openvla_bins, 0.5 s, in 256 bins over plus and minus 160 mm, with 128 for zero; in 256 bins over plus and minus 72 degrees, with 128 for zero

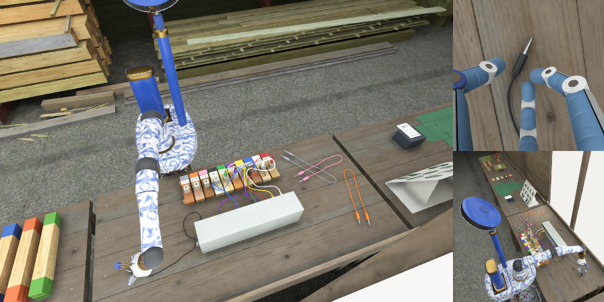R -371 486 960, -48 51 71, 32 -66 68, 25, tips 0 -39 147, 10 6 146, -10 5 146. Base. Camera 1092, -3 -64 -77

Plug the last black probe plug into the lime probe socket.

125 133 135 128 127 128 32 128 132 128 125 126 128 131 126 128 128 128 128
